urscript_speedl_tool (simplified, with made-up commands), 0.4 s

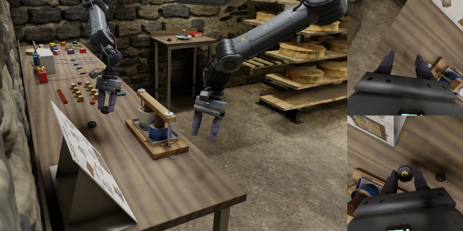R -275 494 1160, -14 95 -28, -89 -1 45, 42. L 106 470 887, -19 95 -26, -80 0 61, 57. Base. Camera 653, 1 41 91, 100 -1 0

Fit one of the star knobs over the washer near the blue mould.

right: speedl(in_tool([-0.023, -0.218, -0.087, 0.17, 0.01, -0.47]), a=5)
right: rq_move(169)
left: speedl(in_tool([0.000, 0.000, 0.000, 0.00, 0.00, 0.00]), a=5)
left: rq_move(99)
set_base([0.000, 0.000, 0.000])
